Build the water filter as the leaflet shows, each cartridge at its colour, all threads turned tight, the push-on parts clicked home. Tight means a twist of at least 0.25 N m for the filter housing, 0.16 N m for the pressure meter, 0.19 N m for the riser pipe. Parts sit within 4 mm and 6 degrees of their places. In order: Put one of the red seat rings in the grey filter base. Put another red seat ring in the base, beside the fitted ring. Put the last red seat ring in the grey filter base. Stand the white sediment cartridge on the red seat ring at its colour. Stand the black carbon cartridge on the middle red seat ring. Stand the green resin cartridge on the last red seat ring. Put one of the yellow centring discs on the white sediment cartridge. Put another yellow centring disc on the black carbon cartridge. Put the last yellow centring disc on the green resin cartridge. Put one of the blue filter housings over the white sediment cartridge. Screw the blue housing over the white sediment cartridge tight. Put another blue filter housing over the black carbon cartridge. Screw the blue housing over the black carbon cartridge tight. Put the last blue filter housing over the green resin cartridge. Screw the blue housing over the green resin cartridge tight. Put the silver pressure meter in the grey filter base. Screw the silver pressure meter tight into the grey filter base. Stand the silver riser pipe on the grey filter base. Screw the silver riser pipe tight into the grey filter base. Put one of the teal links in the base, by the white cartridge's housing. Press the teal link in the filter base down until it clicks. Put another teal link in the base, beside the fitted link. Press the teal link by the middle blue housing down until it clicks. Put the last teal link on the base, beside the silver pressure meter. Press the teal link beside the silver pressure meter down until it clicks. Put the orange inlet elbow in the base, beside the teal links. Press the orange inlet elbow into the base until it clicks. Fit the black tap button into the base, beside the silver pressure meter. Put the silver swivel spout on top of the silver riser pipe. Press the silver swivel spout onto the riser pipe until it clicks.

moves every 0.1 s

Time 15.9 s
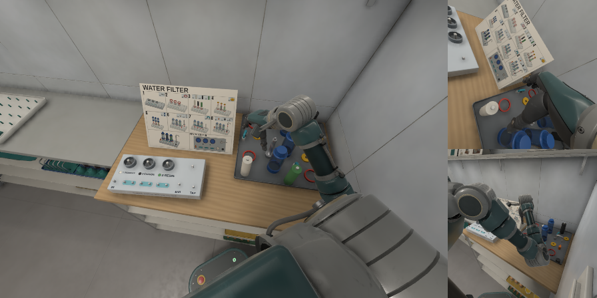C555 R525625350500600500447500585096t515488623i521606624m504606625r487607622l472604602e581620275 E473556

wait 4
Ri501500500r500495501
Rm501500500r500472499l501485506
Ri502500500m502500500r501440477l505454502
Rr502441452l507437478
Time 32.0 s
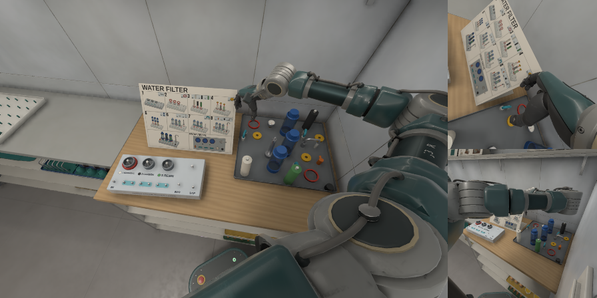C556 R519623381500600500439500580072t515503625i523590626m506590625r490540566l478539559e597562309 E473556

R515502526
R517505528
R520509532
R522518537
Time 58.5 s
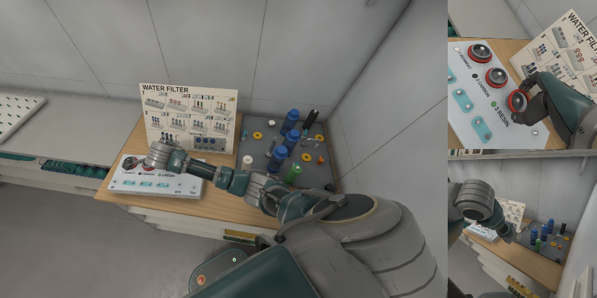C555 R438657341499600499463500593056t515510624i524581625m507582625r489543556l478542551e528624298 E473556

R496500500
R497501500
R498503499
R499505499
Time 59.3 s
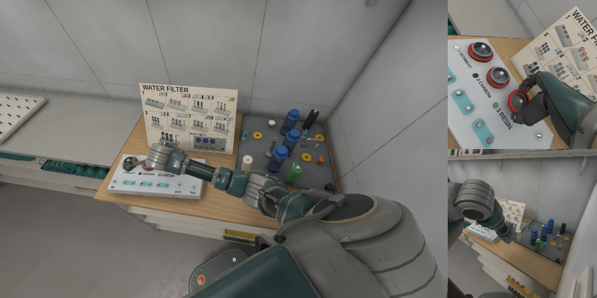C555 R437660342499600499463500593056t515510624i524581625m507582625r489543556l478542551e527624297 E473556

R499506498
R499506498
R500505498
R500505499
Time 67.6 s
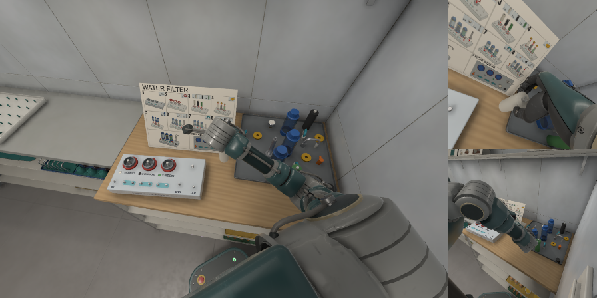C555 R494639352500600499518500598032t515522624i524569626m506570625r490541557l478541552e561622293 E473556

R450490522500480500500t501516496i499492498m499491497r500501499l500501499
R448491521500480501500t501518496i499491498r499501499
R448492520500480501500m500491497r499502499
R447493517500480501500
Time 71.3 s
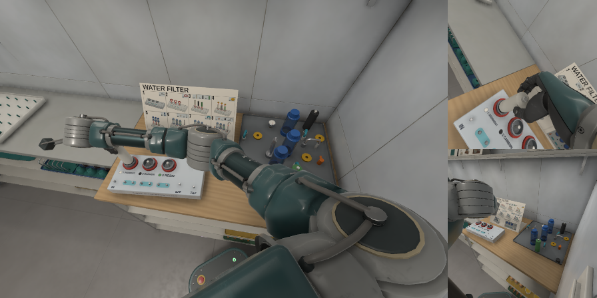C555 R395635344500600500464500593032t515522624i524568626m506570625r490543556l478542551e488590313 E473556

R501506499e499496502
R501505499e499496503
R500505499e499496502
R500505499e499496502
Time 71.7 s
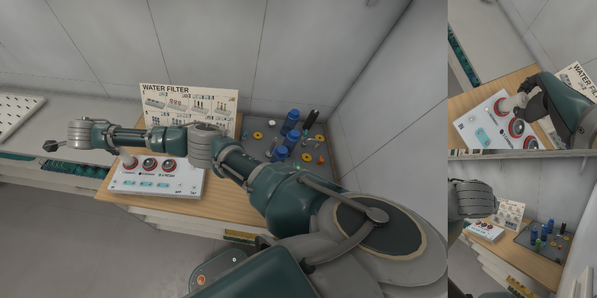C555 R395637344501600500464500593032t515522624i524568626m506570625r490543556l478542551e489589314 E473556

R500505499e498496501
R501505499e499496502
R501505499e499496502
R500505499e498496501
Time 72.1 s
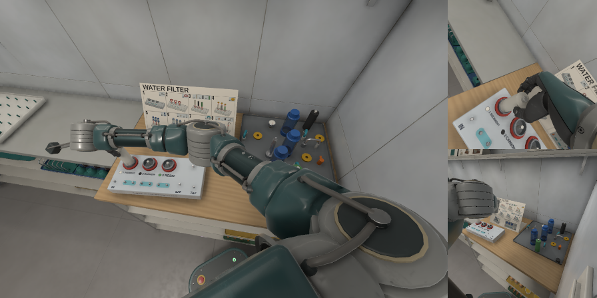C555 R395640344501600500464500593032t515522624i524568626m506570625r490543556l478542551e489587315 E473556

R500504499e498496501
R500505498e498496501
Re498497501
R500499499
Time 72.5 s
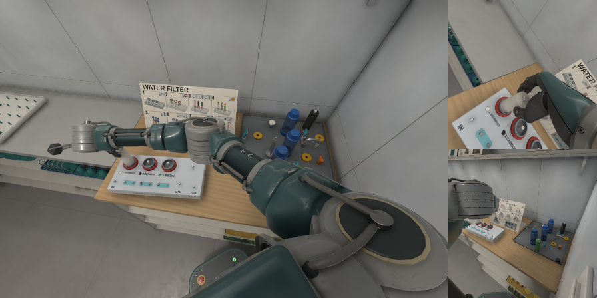C555 R395641344500600500464500593032t515522624i524568626m506570625r490543556l478542551e488585316 E473556

R500499499
hold
hold
hold
hold
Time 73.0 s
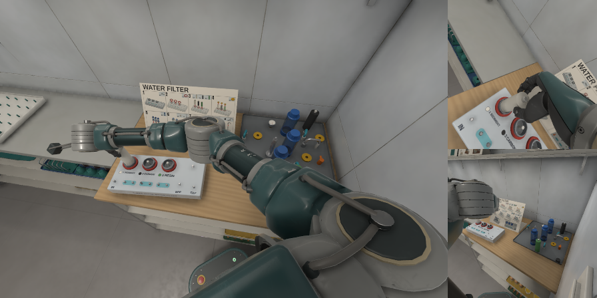C555 R395641344501600500464501593032t515522624i524568626m506570625r490543556l478542551e488585316 E473556

Rt501514497i499493498m500493498
Rt500505499i500497499m500497499
Rt500499500i500501500m500501500e499496501
R500499498t500499500
R500493499t500499500i500502500m500502500e499488505
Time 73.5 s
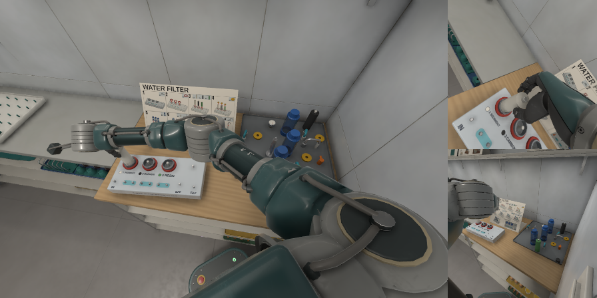C555 R395641344501600500464500593035t515520624i524570626m506571625r490543556l478542551e488584316 E473556

R501487499t500498500i500502500m500502500e500483508
R506479501500501500500t500495500i500506500m500505500r500500501l500500501e504483511
R514477502500503500500t500491500i500511500m500509500r500498504e511488512
R528475506500505500500t500493500r500499503l501498505
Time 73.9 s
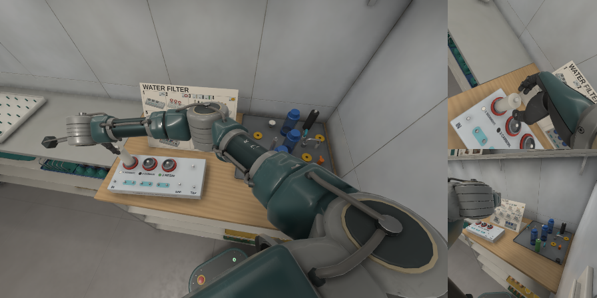C555 R399633345500600500466500594049t515514624i524578626m506578625r490542558l478542552e491579321 E473556

R542475511500507500500t500497500r500498506l500499503
R552480514500508500500r500499505l501497504
R556486515500509500500r500500504l501498503e547497521
R558492515500510500500r500500502l501499503e548497518
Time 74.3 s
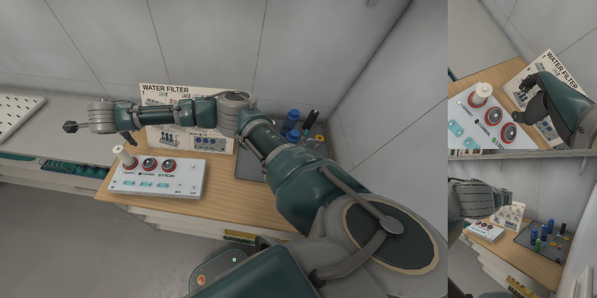C556 R419626351500600500477499597054t515512624i524581625m506581625r490541564l479538557e506577329 E473556

R558494515500511500500r500500502
R558496515500512500500r500500502
R558498515500513500500l500500501
R558499515500513500500r500500501e546500504
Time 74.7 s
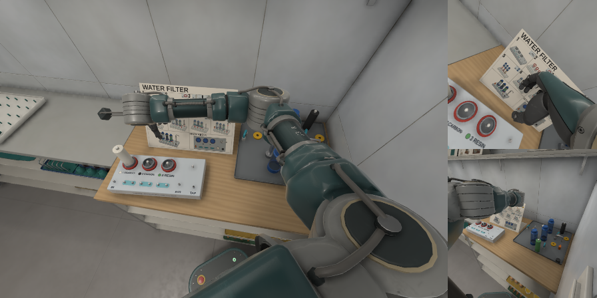C556 R442624358499600501494499600054t515512624i524581625m506581625r490541566l479539559e526577334 E473556

R558501514500514500500e545498502
R558501514500514500500
R557502515500514500500
R557502515500514500500
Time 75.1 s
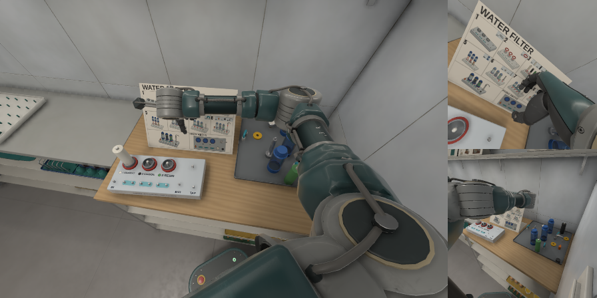C556 R465625365498600501513499599054t515512624i524581625m506581625r490540566l478539559e544577334 E473556

R557503515500514500500e542496493
R557502515500515500500e541493492
R557502515500515500500
R557503515500515499500
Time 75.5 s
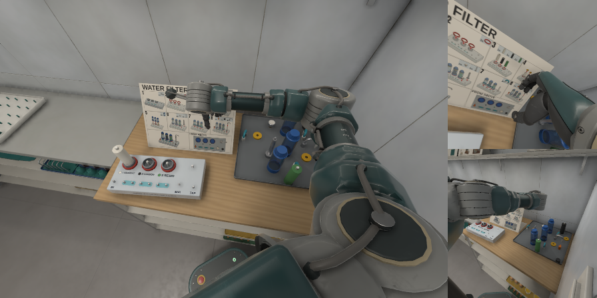C556 R488626371498600501533499594054t515512624i524581625m506581625r490540566l478539559e561575331 E473556

R557503515500514499500
R554502514500513500500
R551502513500512500500e530491487
R548502513501512499500e526490488
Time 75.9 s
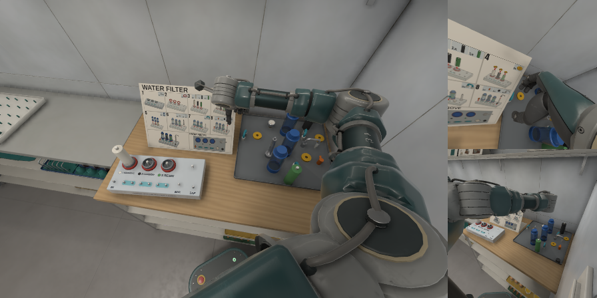C556 R509627378498600501549499587054t515512624i524581625m506581625r490540566l478539559e574573326 E473556

R547502513501512499500e522494488
R550502514500512500500
R554502515500512500500
R558502516500512499500
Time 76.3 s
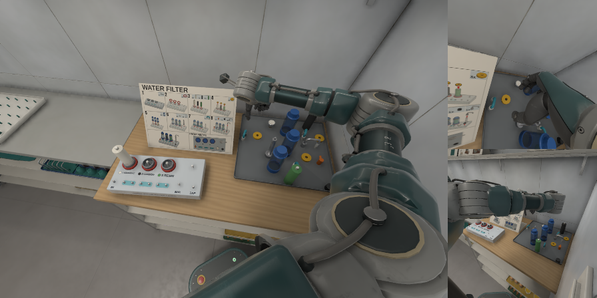C556 R527628384499600502562499579054t515512624i524581625m506581625r490540566l478539559e584570320 E473556

R557503515500512499500
R557502516500511500500
R557502516500510500500
R557502516500509499500
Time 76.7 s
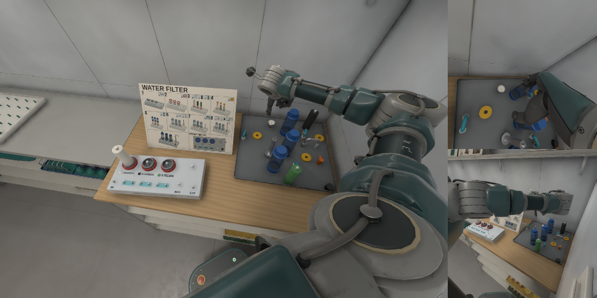C556 R550630391500600501573500568054t515512624i524581625m506581625r490540566l478539559e591567315 E473556

R556503515500509499500
R556503515500507499500
R557503516500504500500
R557504516500502500500e506494495
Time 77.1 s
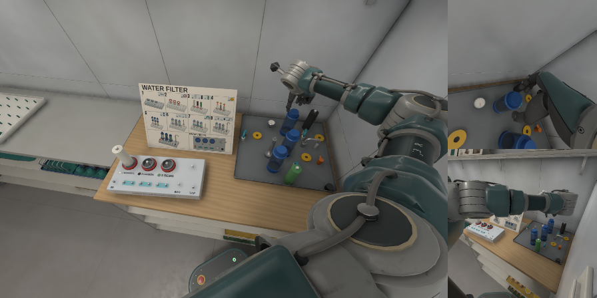C556 R575632399500600500579500561054t515512624i524581625m506581625r490540566l478539559e595565311 E473556

R557505516
R556505515
R555507515500500499500
R548509513
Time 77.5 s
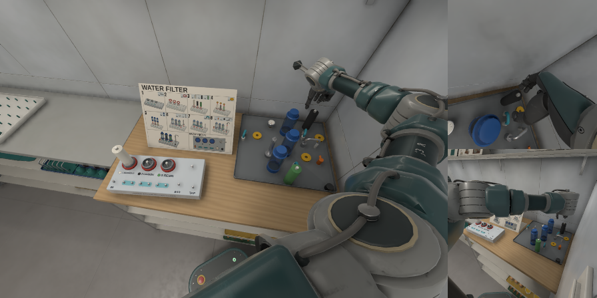C556 R598635407500600500580500560054t515512624i524581625m506581625r490540566l478539559e595564311 E473556

R538511510
R522513505
R508514501
R499509499
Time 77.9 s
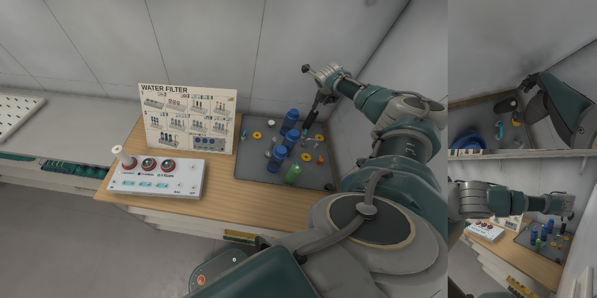C556 R606640409500600500580500560054t515512624i524581625m506581625r490540566l478539559e592567313 E473556

hold
R499499498
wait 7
R498498498
hold
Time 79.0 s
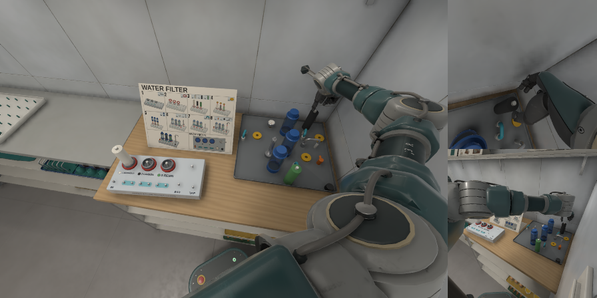C556 R606641409501600500580499560054t515512624i524581625m506581625r490540566l478539559e592568313 E473556

hold
R500499498
hold
R499502497
R496506497500500501500
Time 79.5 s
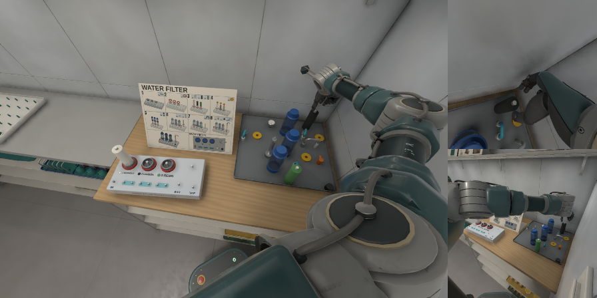C556 R606642409501600500580499560054t515512624i524581625m506581625r490540566l478539559e592568313 E473556

R495511497
R497514498
R499516498
R500516498
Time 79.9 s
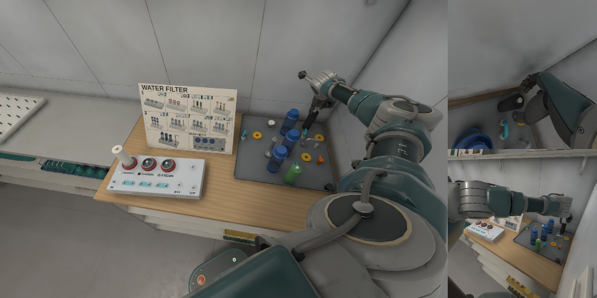C556 R605647409500600500580500560054t515512624i524581625m506581625r490540566l478539559e591570313 E473556

R499515498
R499512498
R499508498
R500504498
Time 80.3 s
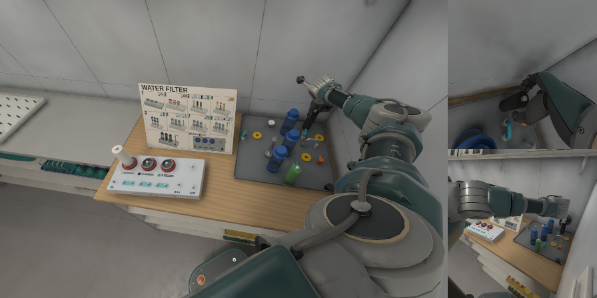C556 R605653409500600500580500560054t515512624i524581625m506581625r490540566l478539559e589573314 E473556

hold
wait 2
Rt500506500i499494500m500494500
Rt500511500i499489500m500489500
Rt500512500i500488500m500488500
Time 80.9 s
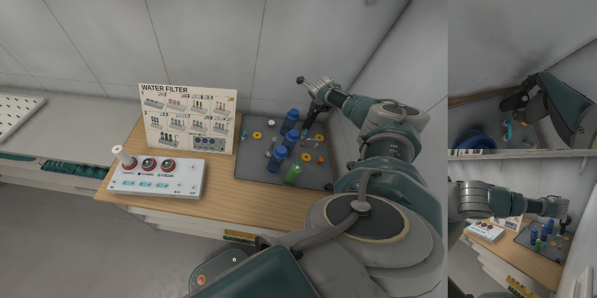C556 R605653409500600500580500560044t515517625i524576626m506576625r490540566l478539559e589573314 E473556

Rt500511500i500489500m500490500
Rt501502499i500499499m500499499
Rt501509498i499498499m500497498r500500498l501501498
Rt502516496i499495498m500494497r500500497
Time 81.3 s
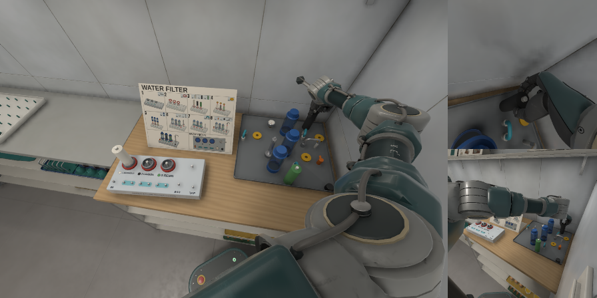C556 R605653409500600500580500560034t515521625i524570625m506571626r490540566l478539559e589573315 E473556

Rl501501497
Rt501516496i499491498m500490497r500500497
R499496498r500500497l500500498
R499489498l500500498
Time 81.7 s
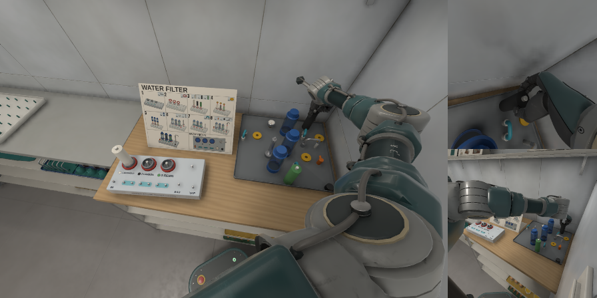C556 R605653409500600500580500560032t515523624i524570625m506571625r490540562l479540556e589573314 E473556

R499478498t500516496r500500497l500500498
R500465498e508483498
R500454497r500501497l500501498
R498448497
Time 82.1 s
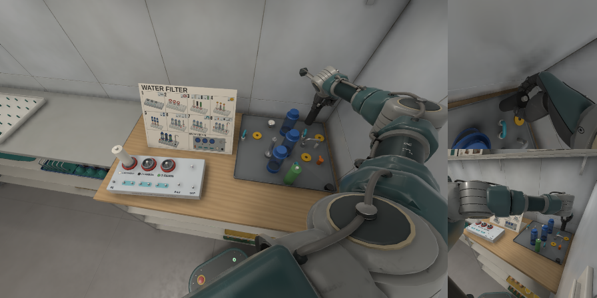C556 R605641409500600500580500560032t515523624i524570625m506571625r490541559l479540553e593567312 E473556

R496446497
R491446497r500501498l500501498
R483448495
R470454491
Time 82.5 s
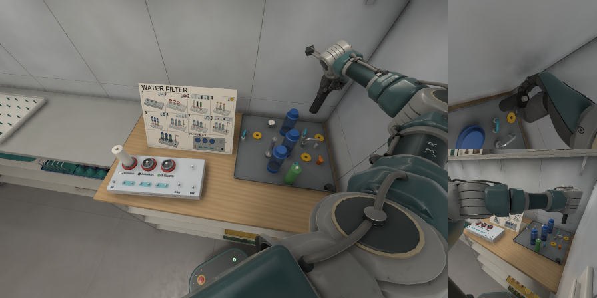C556 R601620408500600500580500560032t515523624i524570625m506571625r490542557l478541551e597560309 E473556

R459461489
R451472487500499500500
R445483487500498500500
R442493485499496500500
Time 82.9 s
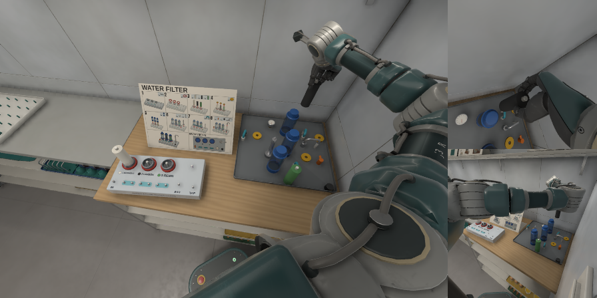C556 R586608404500600501579499561032t515523624i524570625m506571625r490542556l478541551e597559310 E473556

R441498485499493500500
R442501485499491501500e492501509
R442503484500491501500e491503509
R443501484500490501500e489504511
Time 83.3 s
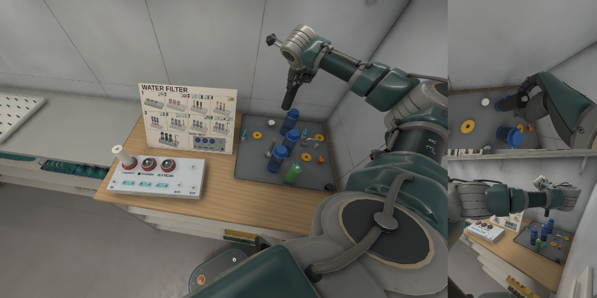C556 R561608398500600500572500569032t515523624i524570625m506571625r490542556l478541551e594559313 E473556

R442502483500489500500
R442501483500489500500
R442502483500488500500
R443502482499488500500
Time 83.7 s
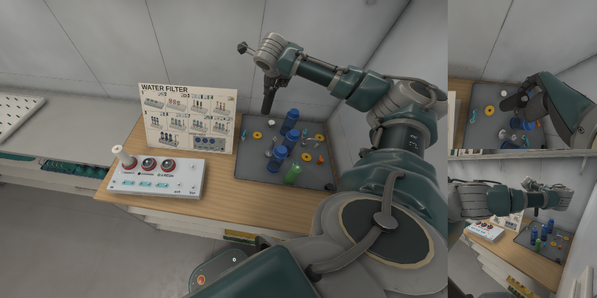C556 R541608392500600500562500578032t515523624i524570625m506571625r490542556l478541551e589562318 E473556

R444502482499487500500
R449501483500488500500
R456501485500490501500
R463500487500492501500e486502509
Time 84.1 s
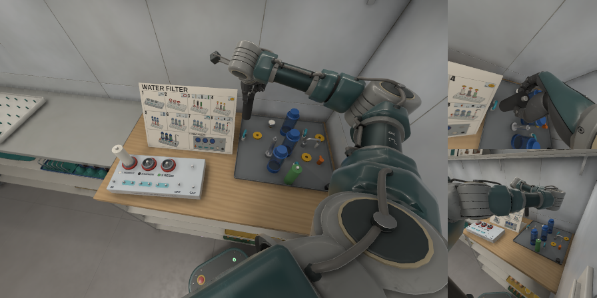C556 R518609384500600500547500588032t515523624i524570625m506571625r490542556l478541551e581566323 E473556

R468500488500492500500
R469500489500492500500
R468502488500492500500
R463501486500491500500
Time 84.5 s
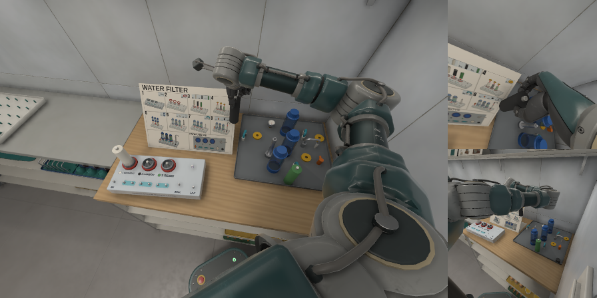C556 R505611380500600500537500593032t515523624i524570625m506571625r490542556l478541551e574568327 E473556

R457501483500489500500
R450501481500487500500
R446501479500487500500e469506512
R445501478500486500500e466504512
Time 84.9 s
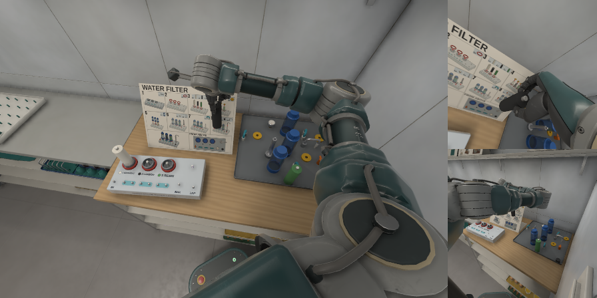C556 R487611373500600500521500598032t515523624i524570625m506571625r490542556l478541551e563571331 E473556

R445501478500486500500e463503511
R445502477500486500500e463504509
R445502477500487501500
R445501476500487501500
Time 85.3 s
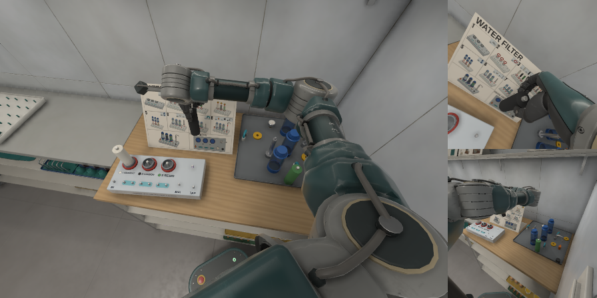C556 R465612364500600500502500600032t515523624i524570625m506571625r490542556l478541551e548572335 E473556

R445501476500487500500
R445501475500487500500
R446502475500488501500e457501500
R446504474500489501500e457499498
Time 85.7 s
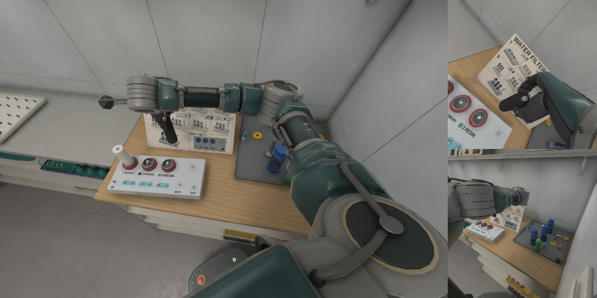C556 R443613354500600499484501599032t515523624i524570625m506571625r490542556l478541551e531574335 E473556

R447507475501490500500
R448512475501490500500
R451519477500490500500
R462527482500492501500
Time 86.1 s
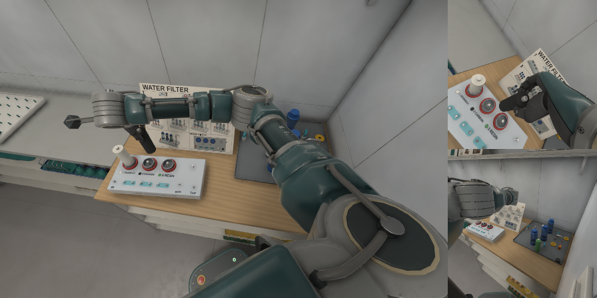C556 R425617346500600500472500596032t515523624i524570625m506571625r490542556l478541551e514576332 E473556

R474533487500493501500
R488532493e492513493
R496525496500497501500
R500514499
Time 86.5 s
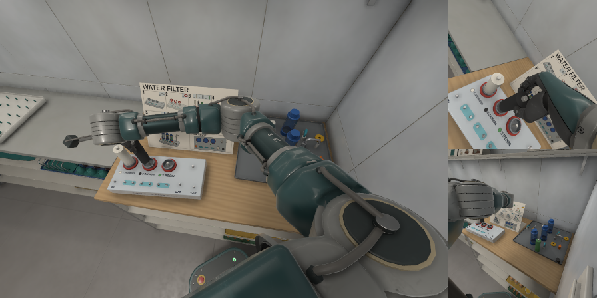C556 R416630341500600499464501593032t515523624i524570625m506571625r490542556l478541551e509581329 E473556

R501506499501499500500
hold
hold
hold
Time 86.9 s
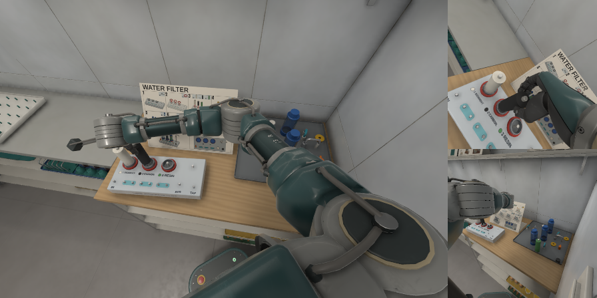C556 R416632342500600500463500593032t515523624i524570625m506571625r490542556l478541551e509582329 E473556

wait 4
Rt499516496r499501499
R500500499
hold
hold
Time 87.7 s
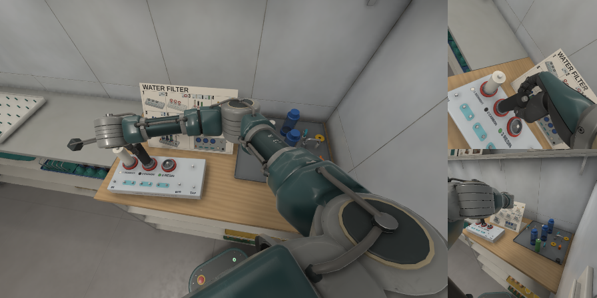C556 R416632342500600500463500593032t514523624i524569625m506571625r489543556l478542551e510582329 E473556

hold
hold
R500501499
R501503499500500499500
R501504499
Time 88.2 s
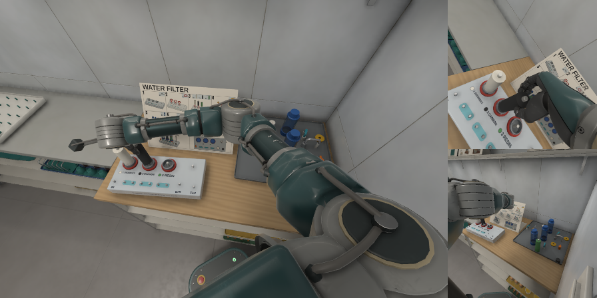C556 R417633342501600500463500593032t514523624i524569625m506571625r489543556l478542551e510582329 E473556

R500504499t502516496
R500505499
R500505499
R500505499
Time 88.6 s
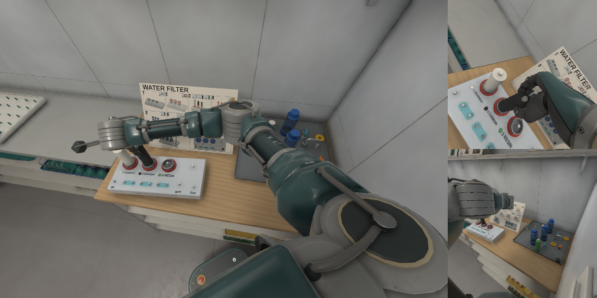C556 R417635342501600500463500593032t514523624i524569625m506571625r489543556l478542551e510583328 E473556

R499505498
R499505498
R499505498
R500505499
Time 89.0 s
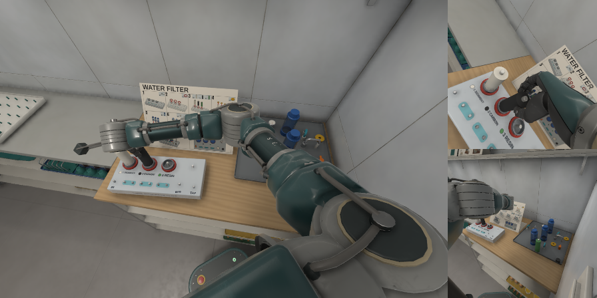C556 R417637342501600500463500593032t514523624i524569625m506571625r489543556l478542551e510584328 E473556

R500505498
R500505499
R500505499
R500505499
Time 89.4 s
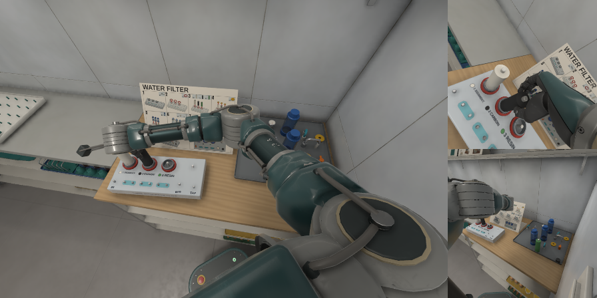C556 R417640342501600500463500593032t514523624i524569625m506571625r489543556l478542551e510585327 E473556

R499505498
R499505498
R499505498
hold
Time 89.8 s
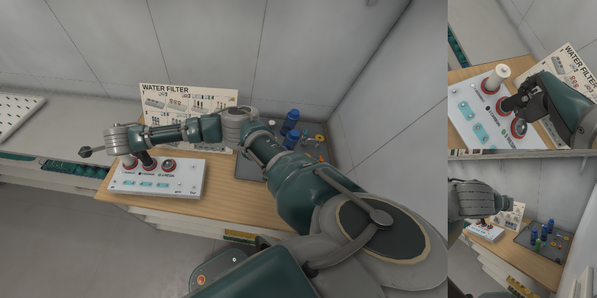C555 R416641342500600500463500593032t514523624i524569625m506571625r489543556l478542551e509586327 E473556

R500499498
hold
hold
hold
hold
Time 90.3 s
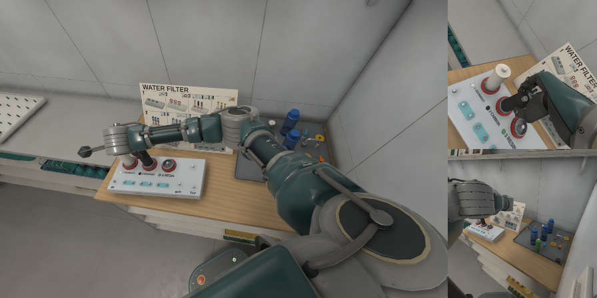C556 R417641342501600500463500593032t514523624i524569625m506571625r489543556l478542551e509586327 E473556

hold
Rt501509498i500496499m500495499
Rt500501500i500499500m500499500
Rt500499500i500501500m500501500
R500499498t500499500i500502500m500502500
R500494498500502500500t500498500i500502500m500502500
R502488499500504500500t500498500i500503500m500503500
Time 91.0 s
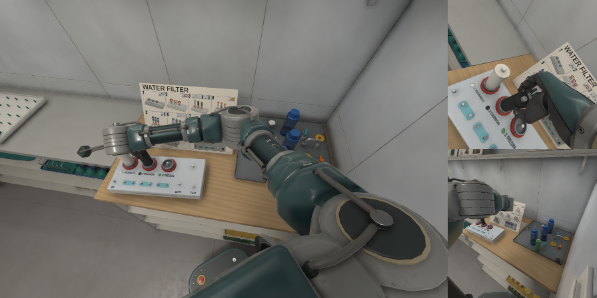C556 R417640342501600500464500593037t514521624i524572625m506573625r489543556l478542551e509586327 E473556

R507483500500509500500t500493500i500508500m500508500r500499502l500499501
R516482501500513500500t500492500i500508500r500498506l501498505
R527486501500517500500r500499504l501499504
R536491501500518500500t501497500i500503500r501498504l501499506
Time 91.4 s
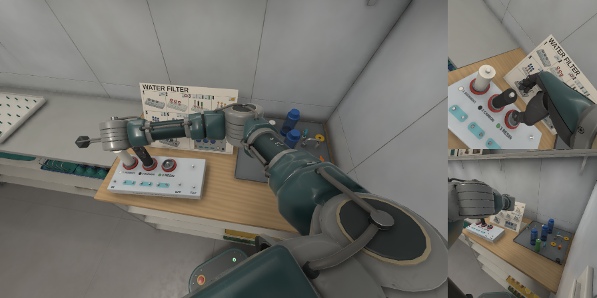C555 R425634343500600500483500599053t514513624i524580625m506581625r490541560l478540555e512585328 E473556

R539495496500513500500r500499505e525501506
R538497491500506500500l500499504
R529500490r500501503l500500502
R518504492
